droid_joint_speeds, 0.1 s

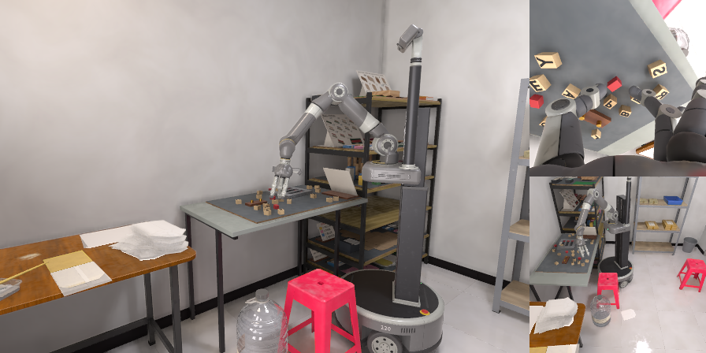R joints -14 39 13 103 -23 38 -75, 587 242 94, 10 7 -99, -16 99 5, 38, tips 0 -32 176, 30 125 157, 0 29 178, -30 119 162. Torso joints 743. Base. Camera 27 1887 491, 37 -92 -17, -93 -37 -1

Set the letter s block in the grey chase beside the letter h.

[-0.13, 0.31, 0.36, -0.46, -0.37, 0.69, -1.01, 0.75, 0.000, 0.000, 0.000, 0.000, 0.000, 0.000, 0.000, 0.000, 0.000, 0.000, 0.023, -0.014, 0.000, 0.000, 0.000, 0.00]
